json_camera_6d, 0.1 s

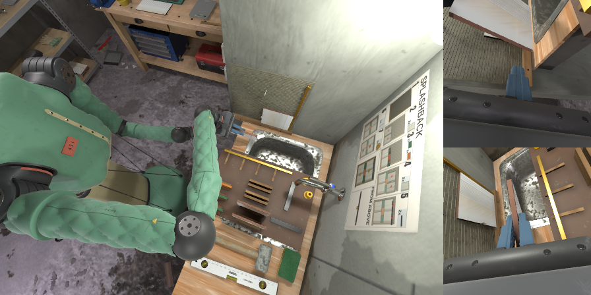R 96 -76 948, 82 31 48, -33 94 -3, 9. L -19 -106 1074, 97 -19 12, -3 40 92, 0. Base. Camera 1053, -10 -37 -93
{"right": {"position": [0.096, -0.076, 0.948], "rotation": [0.462, 0.136, -0.877, -0.333, 0.943, -0.029], "gripper": 0.009}, "left": {"position": [-0.019, -0.106, 1.074], "rotation": [0.221, 0.898, -0.381, -0.035, 0.398, 0.917], "gripper": 0.000}, "base": [0.000, 0.000, 0.000]}

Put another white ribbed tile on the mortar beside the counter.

{"right": {"position": [0.102, -0.122, 0.975], "rotation": [0.449, 0.176, -0.876, -0.316, 0.948, 0.029], "gripper": 0.000}, "left": {"position": [-0.019, -0.106, 1.074], "rotation": [0.220, 0.898, -0.380, -0.034, 0.396, 0.918], "gripper": 0.000}, "base": [0.000, 0.000, 0.000]}
